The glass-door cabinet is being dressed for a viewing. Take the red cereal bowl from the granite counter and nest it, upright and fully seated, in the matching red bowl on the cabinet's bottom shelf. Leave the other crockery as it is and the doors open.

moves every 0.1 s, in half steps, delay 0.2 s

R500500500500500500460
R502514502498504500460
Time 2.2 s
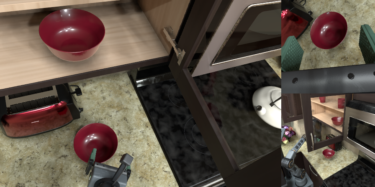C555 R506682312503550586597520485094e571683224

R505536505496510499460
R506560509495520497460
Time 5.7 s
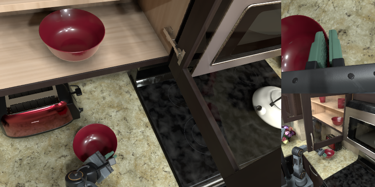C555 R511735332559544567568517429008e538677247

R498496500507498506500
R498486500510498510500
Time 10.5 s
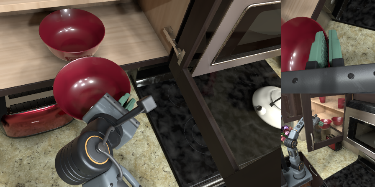C555 R511617325537541583579533449007e550640237

R500460500e500460500
R500460500e500460500
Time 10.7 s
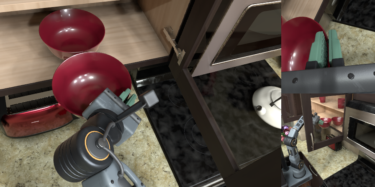C555 R511612325537541583579533449007e550634237

R500460500e500460500
R500460498e500460500
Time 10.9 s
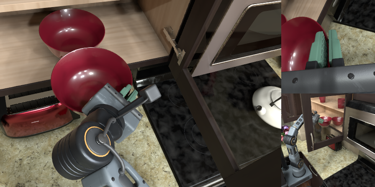C555 R511608325537541583579533449007e550629237

R500464498e502460498
R502472500e505460495
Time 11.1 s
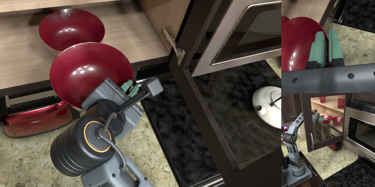C555 R511604325537541583579533448007e550625237

R502482500e505474497
Re502490498
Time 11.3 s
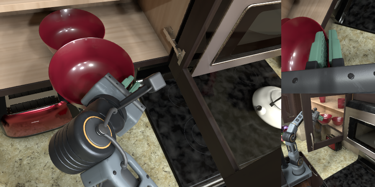C555 R511601325537541583579533449007e550623237

hold
hold
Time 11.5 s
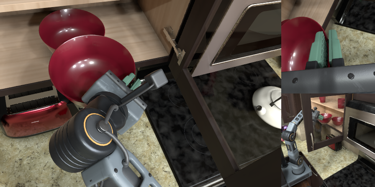C555 R511600325537541583579533449007e551620237

hold
R493492513
R485488532501502504500
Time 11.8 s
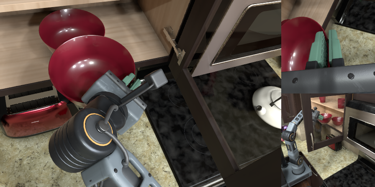C555 R511600325537541583579533449007e550620237

R476484550503504505500
R471482563505504503500
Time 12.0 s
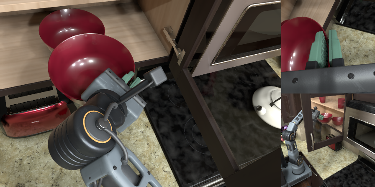C555 R510599328537541583579534448007e547620239

R467482571505504503500
R467484575505504505500
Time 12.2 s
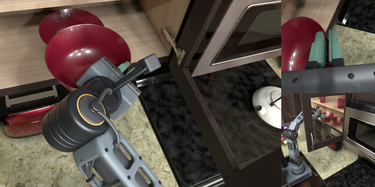C555 R507597335538541583577535447007e542620244

R467490575507502506500
R470494569509502504500
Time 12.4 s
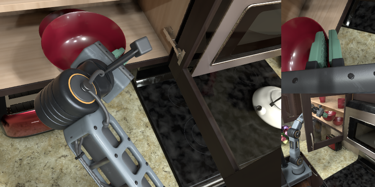C555 R503596343539541583576536446007e534621252

R473498562511502504500
R474504558513502507500
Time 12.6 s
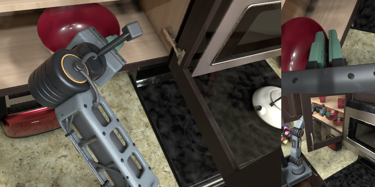C555 R500596349539539583575538446007e531622255

R478514551513502509500
R483526544513500507500
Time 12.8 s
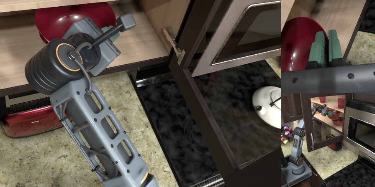C555 R497596355540537584574541447007e526625261

R485532536511500506500
R486536530
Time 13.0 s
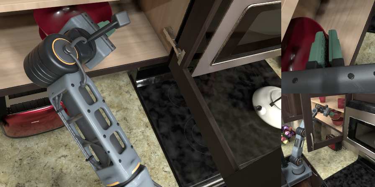C555 R495598361540534585573545448007e523627265

R488538528500500500500
R491540525495498497500
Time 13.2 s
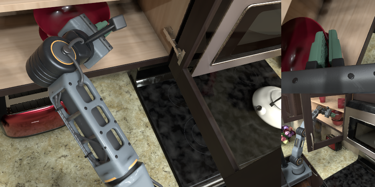C555 R494602364539532586572548450007e523627266

R494534517491498496500
R496526509491500496500
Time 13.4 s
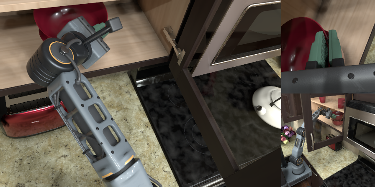C555 R492606368539533586573546449007e523628267

R496520507491500496500
R497518505491500496500
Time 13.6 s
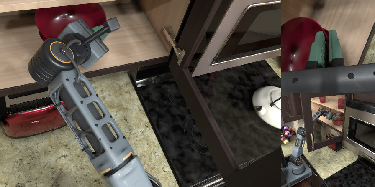C555 R492611369540536584574541447007e521629269

R497514504491500496500
R498508502493500496500
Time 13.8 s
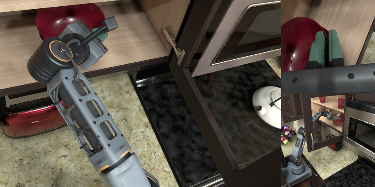C555 R491613370541539583575537445007e521630270

R498504502495498497500
R500504500495498497500
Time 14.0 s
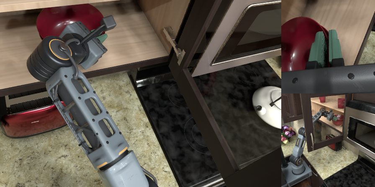C555 R491614371542541581575534444007e520630271

R500504500495500497500
R498502500496500499500
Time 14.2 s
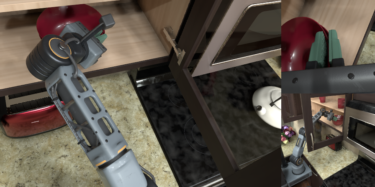C555 R491615371542542581576532444007e519631272

hold
hold
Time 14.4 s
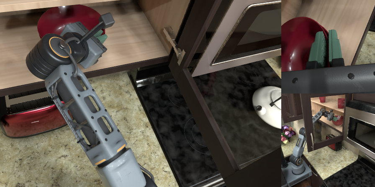C555 R491615371543543579576529443007e518632274

R498502498498498498521
hold
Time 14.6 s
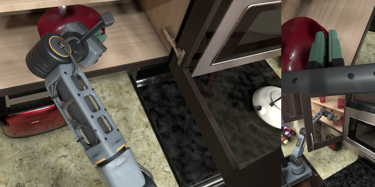C555 R491615371543543579577529443007e518632274

hold
hold
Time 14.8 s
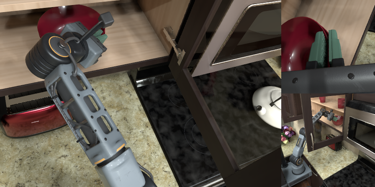C555 R491615371543543579577528443007e518632274

hold
hold
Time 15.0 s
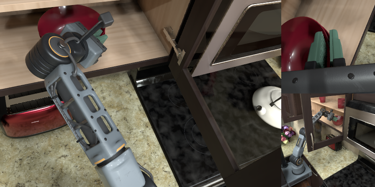C555 R491615371543543579577528443014e518632274

hold
hold
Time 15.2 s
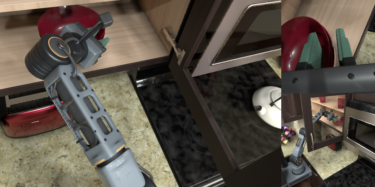C555 R491615371543543579577528443028e518632273

R498498500
R496488491
R490480480
R486472469
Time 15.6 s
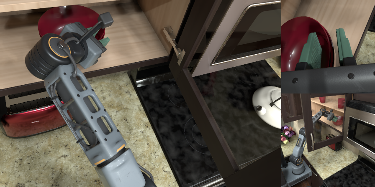C555 R491615371543544579577528443028e518632273

R483472462500500500540
R486474448500500500540
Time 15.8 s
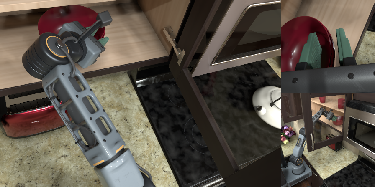C555 R490613369543544579577528443028e517632273

R493478433500500500540
R506484420500500502540
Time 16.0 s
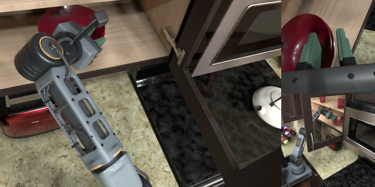C555 R488610364543544579577528443028e517631270

R515490417500500502540
R521494418500502500540
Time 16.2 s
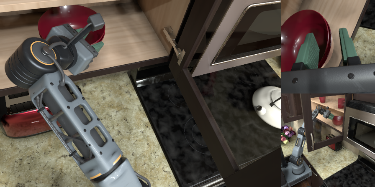C555 R487607356542543579577528443045e521627264

R521498425498502500536
R518500442
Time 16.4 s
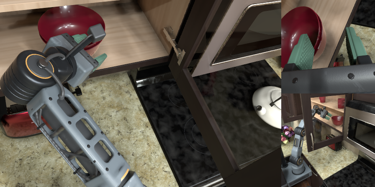C555 R489607347542543580577529443063e526624257

R514500460
R508500481500500500500
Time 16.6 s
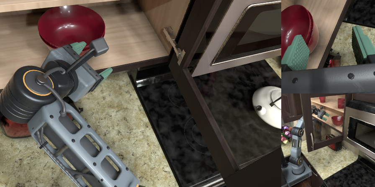C555 R491606339543544579577528443081e531622252

hold
hold
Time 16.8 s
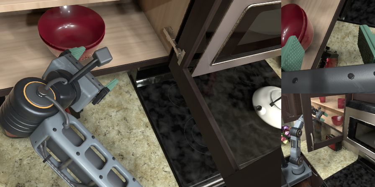C555 R492606336543544579577528443094e532621251

hold
hold
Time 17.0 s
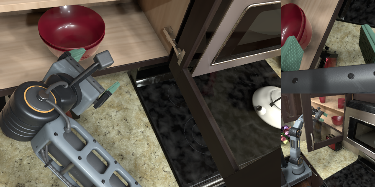C555 R493606335543543579577528443094e533621250

R500500500
hold
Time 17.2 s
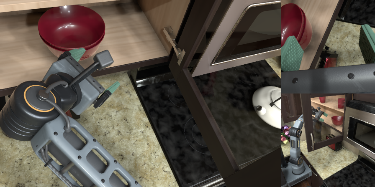C555 R493606335543543579577528443094e533621250

hold
hold
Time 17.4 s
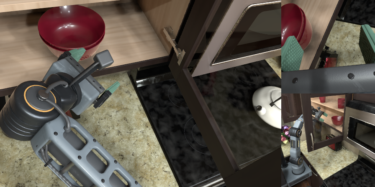C555 R493606335543544579577528443094e533621250

hold
hold
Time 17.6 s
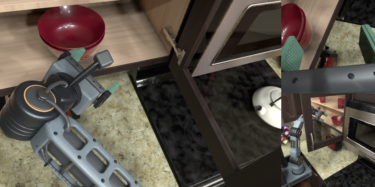C555 R493606335543544579577528443094e533621250

hold
hold
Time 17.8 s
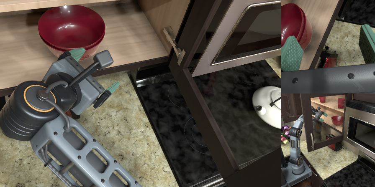C555 R493606335543544579577528443094e533621250

done
